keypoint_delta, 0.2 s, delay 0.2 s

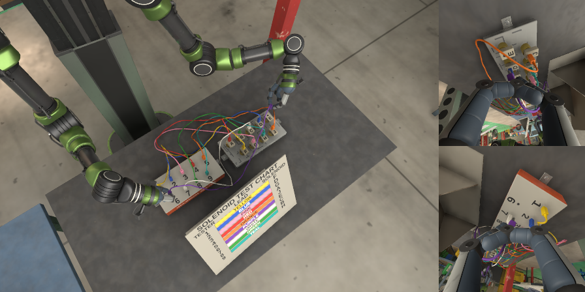R -176 1002 220, 35 92 21, -89 25 39, 0, tips 0 -14 145, 12 -21 98, -12 6 143. L 233 1008 595, -31 89 -34, 27 -26 -93, 0, tips 0 13 145, 12 22 98, -12 -7 143. Base. Camera 1979, 1 93 38, 100 -1 0

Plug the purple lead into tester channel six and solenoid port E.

R488569495528479521529482523t500514494i500500501m500484491 L512558515478477476476480474t500488495i500500499m500517491 B500500500
